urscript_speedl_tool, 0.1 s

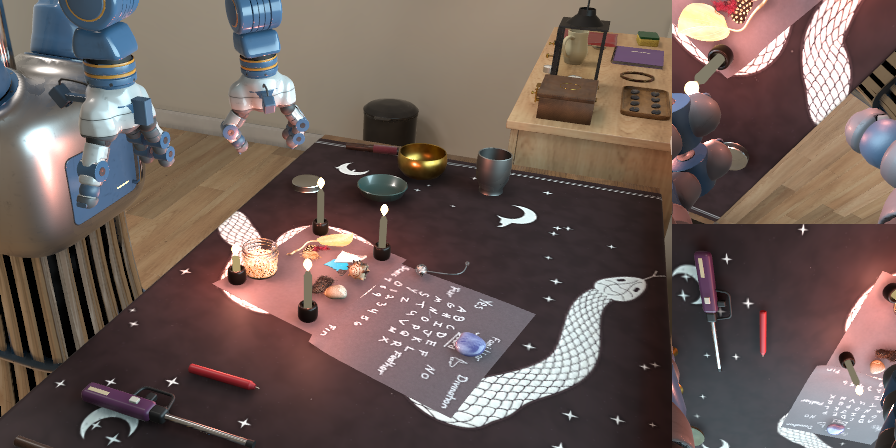R -265 367 813, 0 100 0, 36 0 93, 115, tips 0 -72 116, 15 70 117, -15 70 117. L -109 431 1099, 6 100 6, -96 7 -29, 62, tips 0 44 113, 15 -41 113, -15 -41 113. Camera 640, 1 48 88, 100 -2 0

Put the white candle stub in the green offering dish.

speedl(in_tool([0.000, 0.000, 0.000, 0.00, 0.00, 0.00]), a=5) # right
rq_move(0) # right
set_thumb([0.000, 0.000, 0.000]) # right
set_index([0.000, 0.000, 0.000]) # right
set_middle([0.000, 0.000, 0.000]) # right
speedl(in_tool([0.065, 0.063, 0.032, 0.21, 0.10, 1.20]), a=5) # left
rq_move(167) # left
set_thumb([0.000, -0.025, 0.003]) # left
set_index([0.000, 0.036, -0.001]) # left
set_middle([0.000, 0.036, -0.001]) # left
